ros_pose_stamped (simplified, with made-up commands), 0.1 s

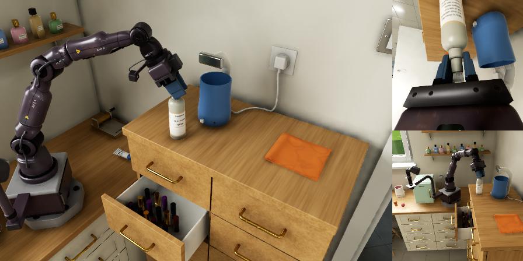R 498 -132 1311, 50 -14 -86, 26 97 -1, 24. Camera 407 -891 1722, 15 80 -59, 98 -18 0
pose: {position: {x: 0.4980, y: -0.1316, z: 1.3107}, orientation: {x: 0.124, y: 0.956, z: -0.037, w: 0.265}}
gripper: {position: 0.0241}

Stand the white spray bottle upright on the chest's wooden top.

pose: {position: {x: 0.4980, y: -0.1316, z: 1.3088}, orientation: {x: 0.123, y: 0.956, z: -0.036, w: 0.263}}
gripper: {position: 0.0521}
